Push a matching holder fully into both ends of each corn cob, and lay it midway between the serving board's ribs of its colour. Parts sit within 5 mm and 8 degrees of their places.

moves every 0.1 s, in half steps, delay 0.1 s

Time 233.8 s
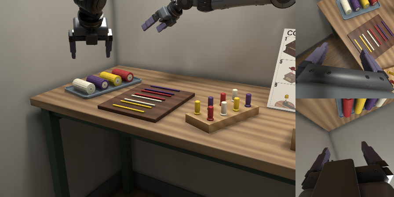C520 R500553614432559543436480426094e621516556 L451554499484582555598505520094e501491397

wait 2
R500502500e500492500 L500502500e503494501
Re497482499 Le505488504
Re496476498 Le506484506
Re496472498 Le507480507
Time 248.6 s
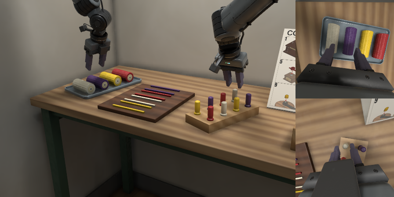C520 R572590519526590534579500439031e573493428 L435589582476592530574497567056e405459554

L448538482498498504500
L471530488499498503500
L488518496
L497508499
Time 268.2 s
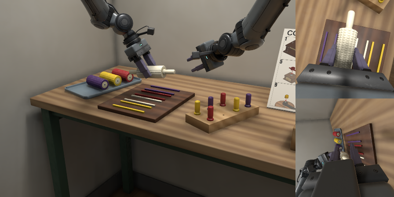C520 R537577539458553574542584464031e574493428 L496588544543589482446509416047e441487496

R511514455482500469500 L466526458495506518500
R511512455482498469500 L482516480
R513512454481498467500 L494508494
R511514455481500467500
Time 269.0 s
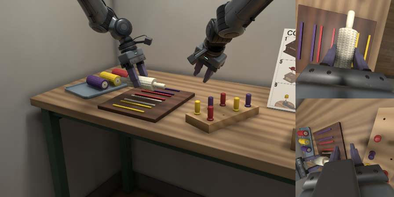C520 R543583518491584554574542447031e567487415 L490593537533592478443501418047e440486494

R513510454483500466500
R513512454483500466500
R511516455482500469500
R511520462485500474500
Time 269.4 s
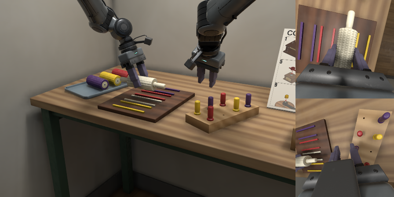C520 R545586507513590542581515444031e561487416 L490593537533592478443501418047e440486494

R509522473490500480500
R507518486494500487500
R502510496
hold
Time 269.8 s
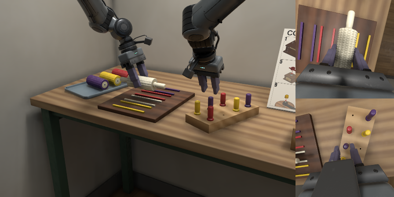C520 R547590502524590535582500443031e558488418 L490593537533592478443501418047e440486494

R498502501
hold
hold
L500508500
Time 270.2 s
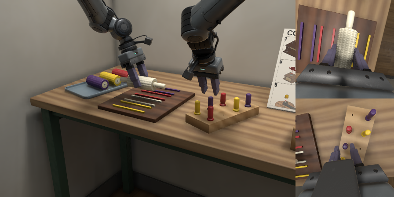C520 R547590502524590535582500443031e558488419 L490593537533592478443501418047e440486494

L500518500
L500532500
L500544500499500503500
L500544500
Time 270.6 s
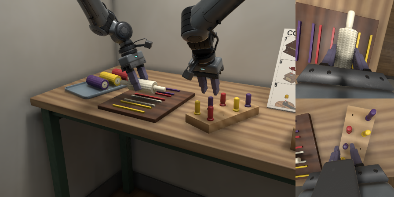C520 R547590502524590535582500443031e558488419 L490599536532592478443500418047e441488498

L500536500500500500510
L497522499500502500508
L498510501
hold
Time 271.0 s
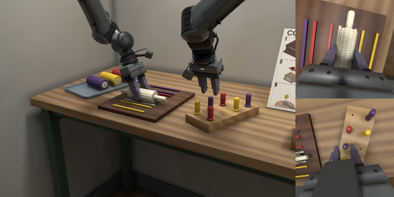C520 R547590502524590535582500443031e558488419 L490606536532592477442500418047e443490501

hold
hold
hold
hold
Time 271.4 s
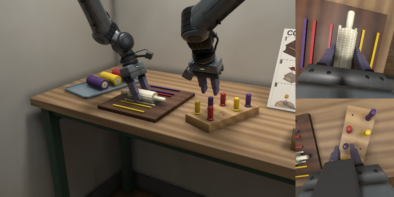C520 R547590502524590535582500443031e558488419 L490606537532592477442500418055e443490501

hold
L500490500
L500474500
L500448500
L499428503502504499500
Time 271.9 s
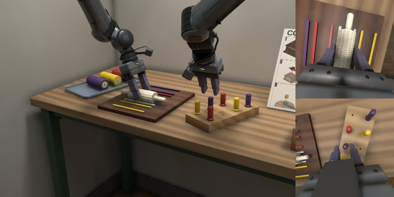C520 R547590502524590535582500443031e558488419 L490598537531592478442500418055e441488498

L490436511509518499500
L479458523518536498500
R500500500 L466480539528562499500
L456496550536580500500
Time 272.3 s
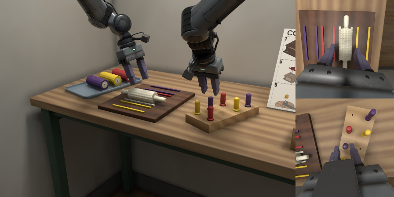C520 R547590502524590535582500443031e558488419 L485590542526595482422510439055e432484498

L451504553535590503500
L451504553532592505500
L453502557530592506500
L451504556528594510500
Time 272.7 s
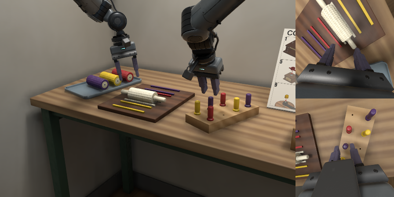C520 R547590502524590536582500443031e558488419 L474590554514599493401514507055e418479513

L449504554525596512500e453468593
L452502555521596515500
L451502556518594520500
L451502553515594523500
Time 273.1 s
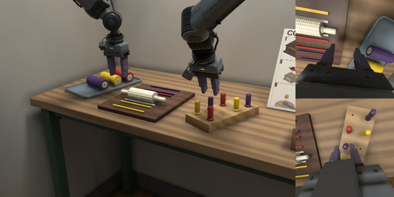C520 R547590502524590536582500443031e558488419 L463591566501600505432497573055e409472533

L449502554512594526500
L449502554509594528500
L452502555505594530500
L452502555502594532500
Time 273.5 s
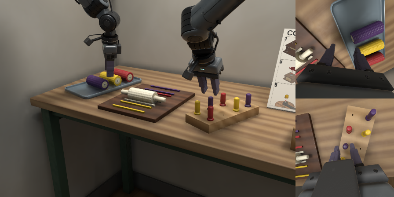C520 R547590502524590536582500443031e558488419 L452592578487598517501483599055e409467549

L451504553499592534500
L453508552498588537500
L462514544496572534500
L471518533495552525500
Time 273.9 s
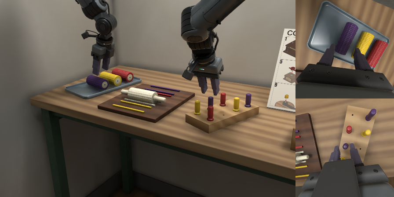C520 R547590502524590536582500443031e558488419 L441594591474593528567496574055e412465559

L485514517497528514500
L495508503499510506500
L500504500
L500502500
